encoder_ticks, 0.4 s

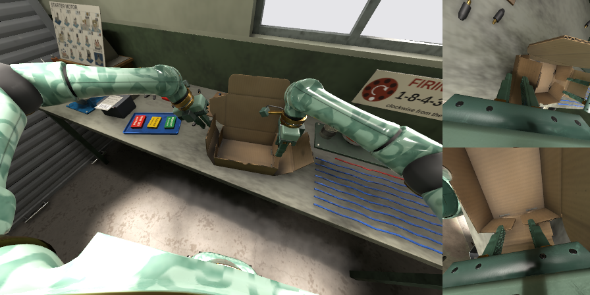R joints 80 24 -75 83 115 -120 7, 529 -119 84, -5 -1 -100, 100 0 -5, 48. L joints 102 47 -105 99 113 -59 67, 551 164 123, 22 -41 -88, 0 -91 42, 20. Torso joints 301. Base. Camera 152 17 511, 61 13 -78, 22 -98 0
2963,2319,1194,2996,3361,687,2133,48,3212,2581,856,3169,3333,1377,2811,20,301,0,0,2048

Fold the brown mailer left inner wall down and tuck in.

2940,2316,1199,2997,3314,713,2118,36,3221,2519,821,3202,3191,1422,2959,55,301,0,0,2048
